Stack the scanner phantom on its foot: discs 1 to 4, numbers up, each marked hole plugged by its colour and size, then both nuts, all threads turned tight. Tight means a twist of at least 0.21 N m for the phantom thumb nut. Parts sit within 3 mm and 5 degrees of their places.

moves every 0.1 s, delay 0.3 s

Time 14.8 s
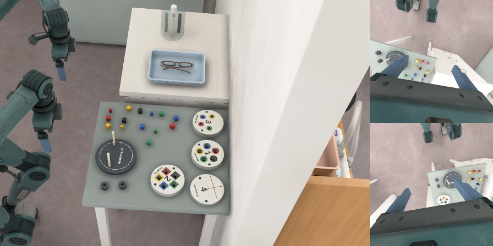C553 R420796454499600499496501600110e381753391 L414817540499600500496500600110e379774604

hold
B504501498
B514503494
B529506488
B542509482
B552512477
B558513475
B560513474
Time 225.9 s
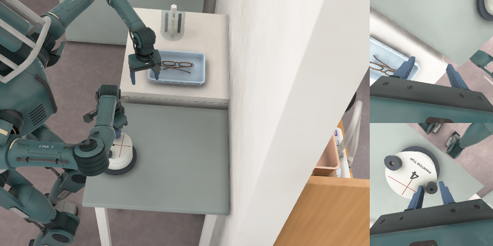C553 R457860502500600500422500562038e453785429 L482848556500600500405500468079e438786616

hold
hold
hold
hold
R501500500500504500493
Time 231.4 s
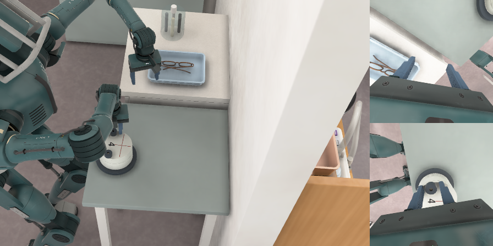C553 R457860502500600500596500528038e451775433 L482848556500600500405500468079e438787616

R500501500500441499500
R500500500500441499500
R500500500499441500500
R500500500499442500500
R500500500500441500500e501506498
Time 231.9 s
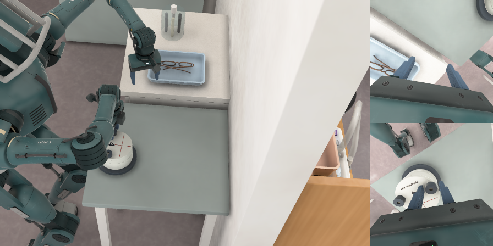C553 R457860502501600500519500598038e452780431 L482848556500600500405500468079e438787616

R500500500500441500500
R500500500500445500483
R500500500500465500500
hold
hold
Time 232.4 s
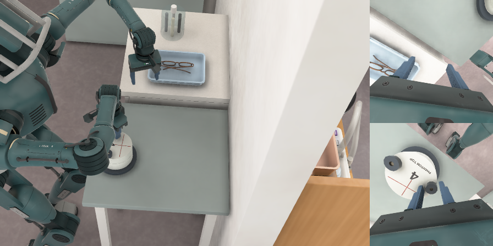C553 R457860502500600500422500563038e453785429 L482848556500600500405500468079e438787616

R500500500500504499500
R500500500500525499493
R500500500500547500504e499492503
R500500500500557500500
R500501500500559500500
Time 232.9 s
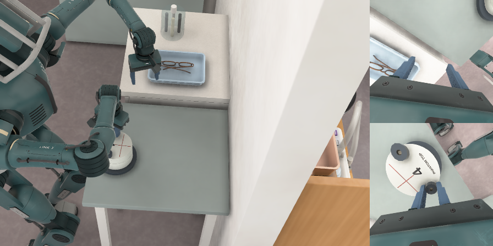C553 R457860502500600501414499551026e454786429 L482848556500600500405500468079e438787616

R500501500500559501500e498491504
R500501500500560501500
R500501500500560501500
R500501500501560501500
R500501501501560500500
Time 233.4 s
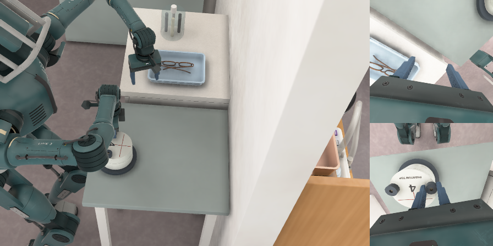C553 R457860502500600500501500600026e453782430 L482848556500600500405500468079e438786616

R500502501501560500500e498491505
R500502501501560500500
R500502501501560500500
R500502501501559500500e496489505
R501502501501560500500
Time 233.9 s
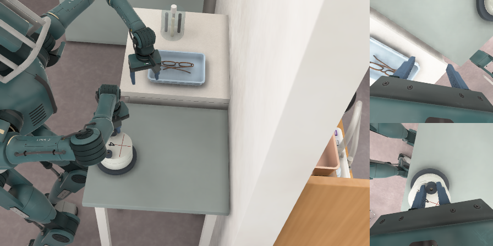C553 R457860502500600499590500544026e452777432 L482848556500600500405500468079e438786616

R501502501501559500500
R501503501501560500500
R501503501501560500500e495486508
R501503501501558500500
R501503501501544500500
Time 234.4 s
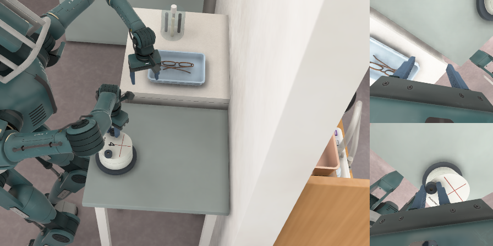C553 R457860501500600499580500440026e450771435 L482848556500600500405500468079e438787616

R501503501501528500500
R501503501501514499500
R501503501501505499500
hold
hold
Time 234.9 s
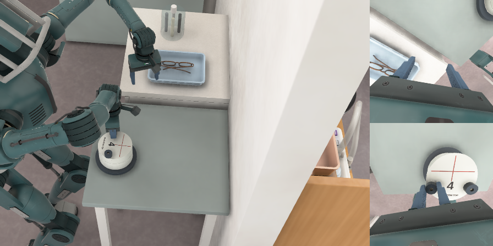C553 R457860502499600499514499401026e448766439 L482848556500600500405500468079e438786616

R501503501501500500490
hold
R501503501501505500500
R501503501501513500500
R501503500501517500500
R501503500501514500500
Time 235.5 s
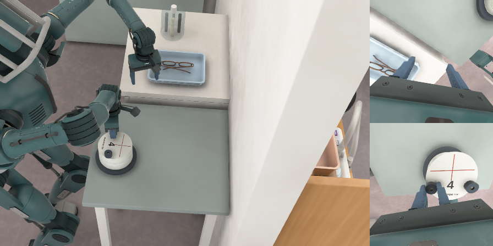C553 R457860502500600499512499401026e447765439 L482848556500600500405500468079e438786616

R501503500501510500500
R501502500501507500500
R501502500500505500500
R501502500500504500500
hold
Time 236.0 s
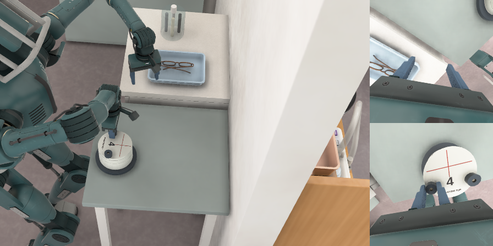C553 R457860502500600500490500401026e447764440 L482848556500600500405500468079e438786616

hold
R501502500500501500512
R501499500
R500491499
R500480496501499500500
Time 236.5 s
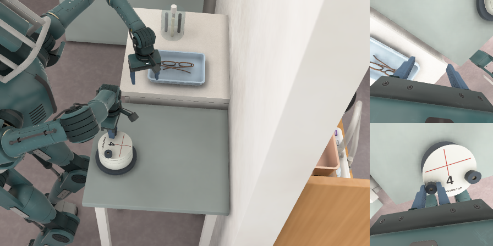C553 R457860502500600500485500401026e446763440 L482848556500600500405500468079e438786616

R502470483501498500500
R505466467500497500540
R507476451499497500540
R508491443500497500533e482496449
R509500439500497500500
